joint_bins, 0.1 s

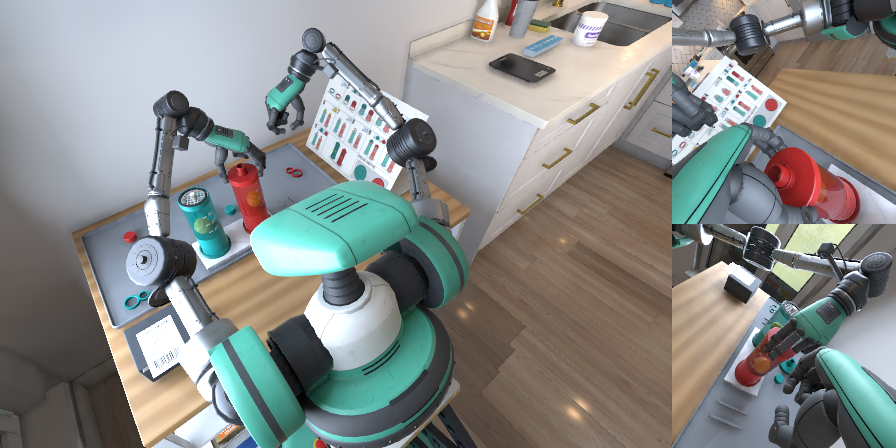R joints 133 38 -71 65 123 -102 -41, 571 -167 276, -1 -1 -100, 9 100 -1, 5, tips 17 32 106, 18 62 108, 7 43 74, -10 41 66, -22 39 59. L joints 122 8 -60 49 115 -105 -59, 570 -20 216, 0 -2 -100, 43 90 -2, 70, tips 26 -5 124, 23 -90 125, 4 -89 125, -10 -42 56, -22 -42 51. Torso joints 84. Base. Camera -116 193 786, 53 -39 -75, -61 -79 -2

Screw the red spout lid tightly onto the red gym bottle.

128 128 128 128 128 128 128 15 128 128 128 128 128 128 128 128 128 128 128 128 128 128 128 132 129 121 126 135 130 126 190 128 128 128 128 127 128 128 127 128 128 128 128 128 128 128 128 128 128 128
